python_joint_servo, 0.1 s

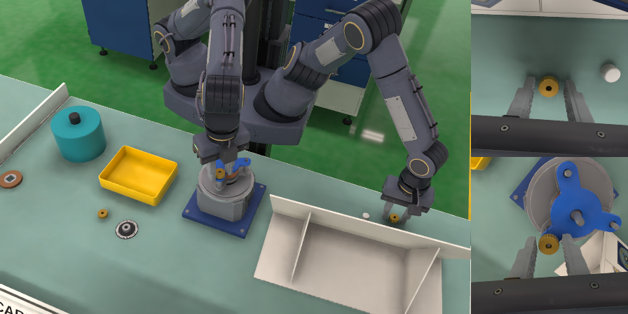R joints -64 65 -56 60 31 83 151, 488 113 177, 0 0 -100, -75 66 0, 31. L joints 11 32 -52 99 20 44 -66, 326 533 16, 1 0 -100, 1 -100 0, 36. Torso joints 477. Base. Camera 1066 334 916, -64 -21 -74, -36 93 4
right.servo_j([-1.117, 1.131, -0.978, 1.050, 0.540, 1.450, 2.639])
right.gripper.move(0.031)
left.servo_j([0.199, 0.561, -0.899, 1.726, 0.342, 0.762, -1.159])
left.gripper.move(0.036)
torso.move(0.477)
base.move(0.000, 0.000, 0.000)

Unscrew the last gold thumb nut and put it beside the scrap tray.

right.servo_j([-1.116, 1.131, -0.978, 1.049, 0.539, 1.450, 2.637])
right.gripper.move(0.000)
